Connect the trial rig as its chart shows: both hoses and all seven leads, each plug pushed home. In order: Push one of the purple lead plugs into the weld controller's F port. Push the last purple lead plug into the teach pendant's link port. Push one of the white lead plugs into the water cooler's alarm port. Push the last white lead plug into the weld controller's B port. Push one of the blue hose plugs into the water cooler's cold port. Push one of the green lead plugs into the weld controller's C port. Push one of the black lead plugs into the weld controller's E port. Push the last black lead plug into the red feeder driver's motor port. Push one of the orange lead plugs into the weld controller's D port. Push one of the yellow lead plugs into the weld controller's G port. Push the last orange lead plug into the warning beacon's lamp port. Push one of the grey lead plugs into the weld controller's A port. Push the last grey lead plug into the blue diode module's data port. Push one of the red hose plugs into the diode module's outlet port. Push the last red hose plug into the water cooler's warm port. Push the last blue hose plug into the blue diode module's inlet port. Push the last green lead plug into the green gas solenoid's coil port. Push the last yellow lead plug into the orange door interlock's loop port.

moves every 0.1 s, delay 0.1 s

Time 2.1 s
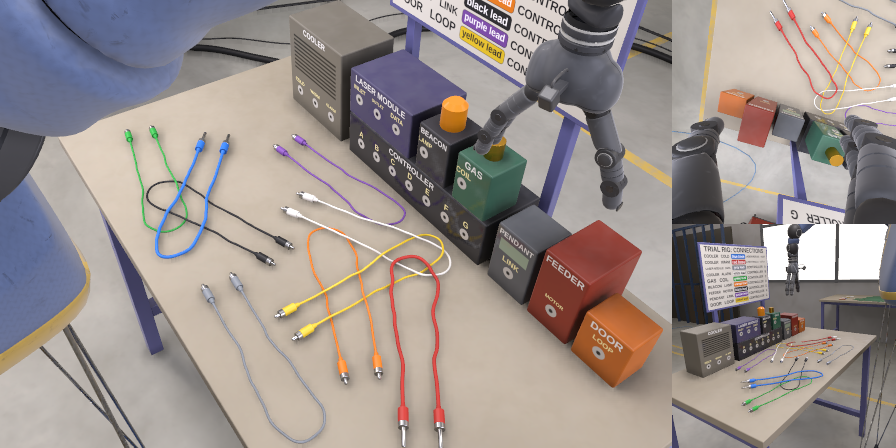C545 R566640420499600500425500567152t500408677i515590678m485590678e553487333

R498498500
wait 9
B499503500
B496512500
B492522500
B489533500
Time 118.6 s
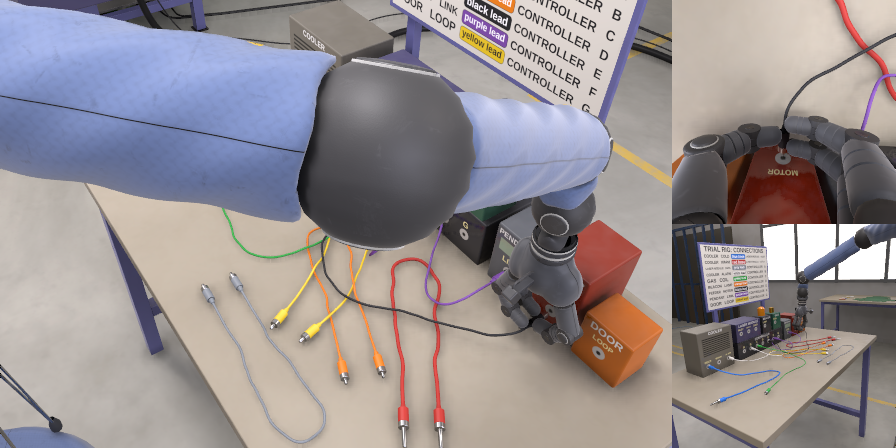C545 R572709407507600505443500583004t500486659i515510660m485514661e500565335

R502498503
R502498502
R502497502500501499500
R503497502
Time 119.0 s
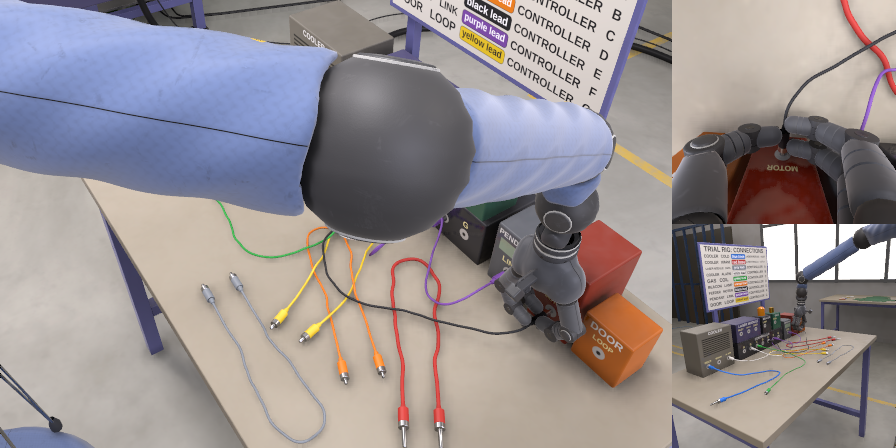C545 R573709409507600505444500583004t500486659i515510660m485514661e501565337

R504498503
R505497503
R505497503
R505498504
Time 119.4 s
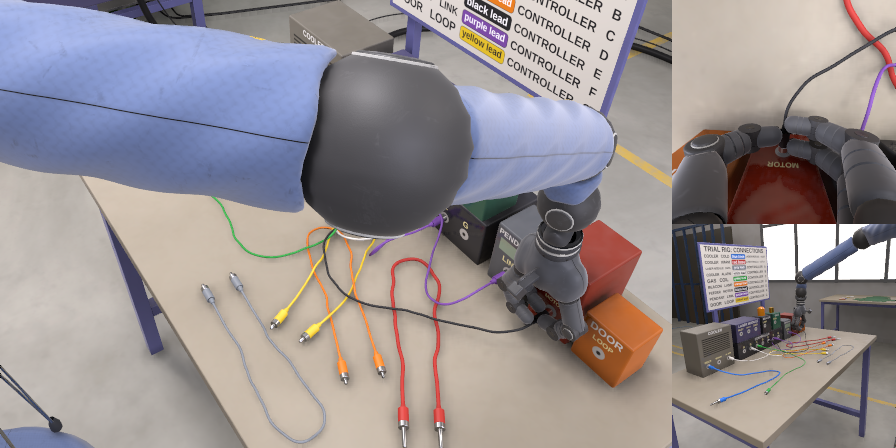C545 R575709410507600505444500583004t500486659i515510660m485515661e501566339

R505497503
R504497503
hold
hold
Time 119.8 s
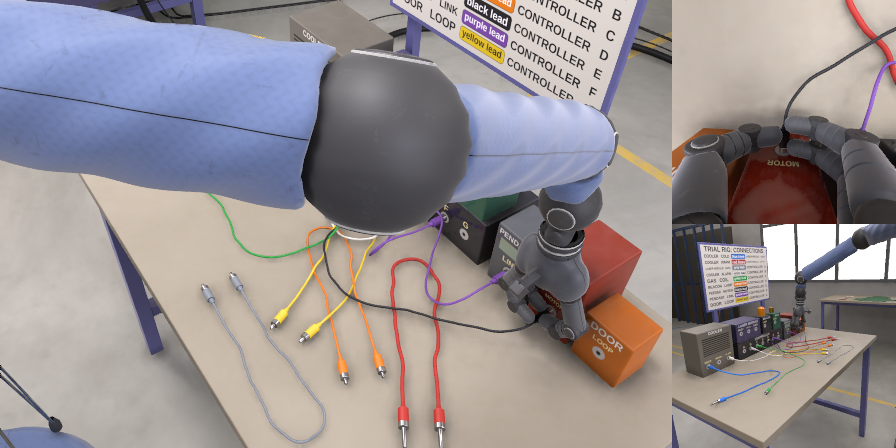C545 R575709410507600505444500583004t500486659i515510660m485515661e501566339

R501497501500500500500t500511493i500491494m500489494
R499497500t500503497i500500497m500496497
R499496500t500493501i500509499m500505499
R499494500t500490500i500510500m500508500
R497491499t500489500i500511501m500508500
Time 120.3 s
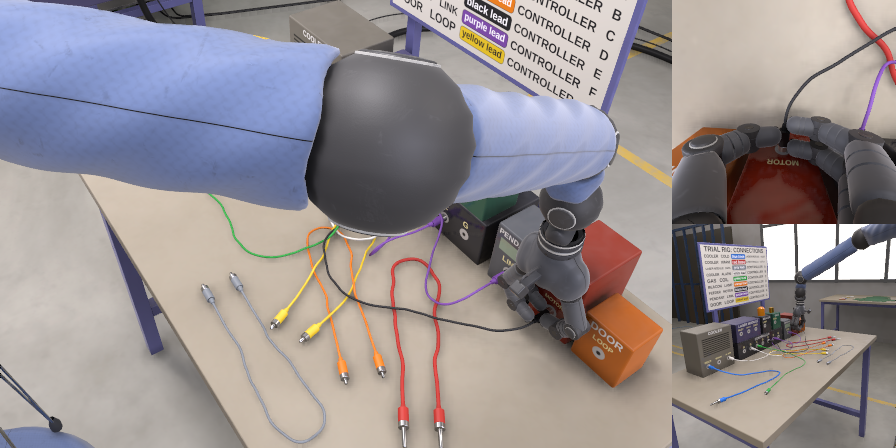C545 R575709410507600505444500583014t500481659i515517659m485518660e501566339

R495489497500501500500t500495500m500506501
R490485494500504500500i500503500m500502500e499495493
R484481491500509500500e497492485
R475482489500517500500e495495478
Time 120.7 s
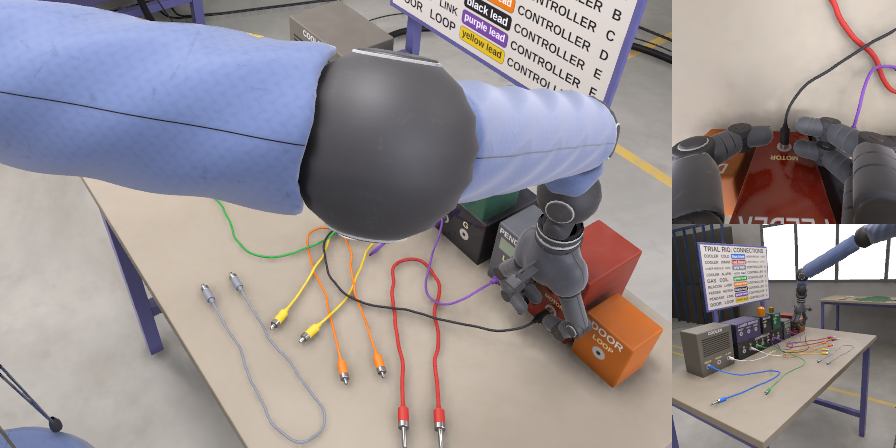C545 R571703407508600504450500586025t500476659i515523660m485523660e500562332

R466487486500525501500e493498474
R461492489501530501500
R458495492500535501500
R458497495500536501500
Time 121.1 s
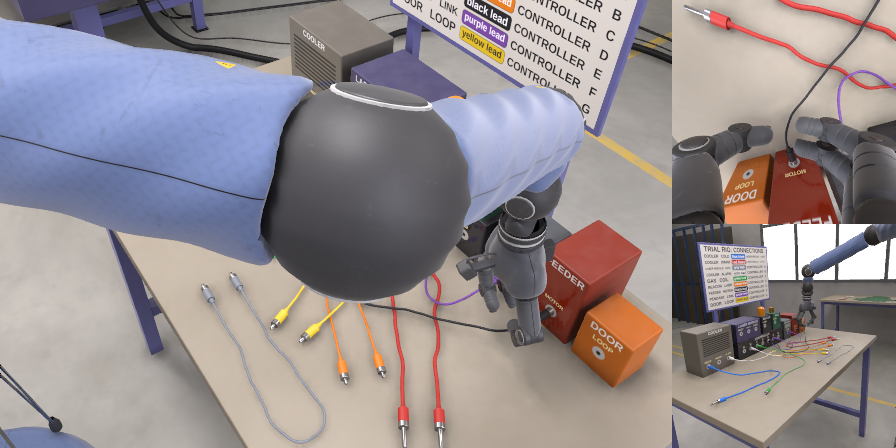C545 R557699403509600502486500599025t500476659i515523660m485523660e497561322

R459499496500536501500
R460499496500536501500e498501494
R461499496500537501500
R461498496500537501500
